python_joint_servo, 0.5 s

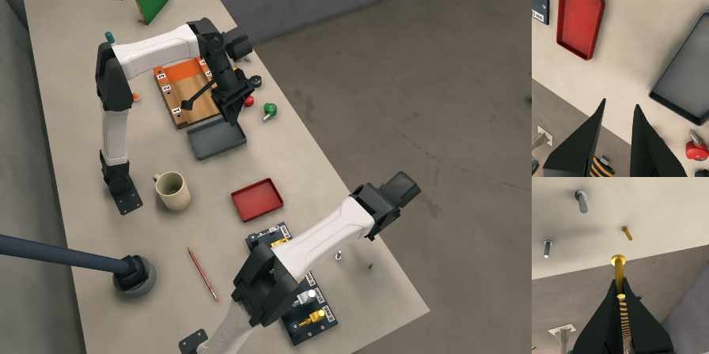R joints 5 36 61 59 79 4, 539 -220 931, 38 23 -89, -10 97 21, 9. L joints 2 22 71 78 67 8, 415 215 982, 12 -39 -91, -5 92 -40, 34. Camera 178 -439 1779, 24 47 -85, 85 -52 -4
right.servo_j([0.090, 0.628, 1.067, 1.025, 1.373, 0.076])
right.gripper.move(0.009)
left.servo_j([0.038, 0.383, 1.247, 1.360, 1.177, 0.142])
left.gripper.move(0.034)

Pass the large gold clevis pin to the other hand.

right.servo_j([0.048, 0.438, 1.353, 0.784, 1.127, 0.196])
right.gripper.move(0.000)
left.servo_j([0.079, 0.324, 1.413, 1.058, 0.876, 0.307])
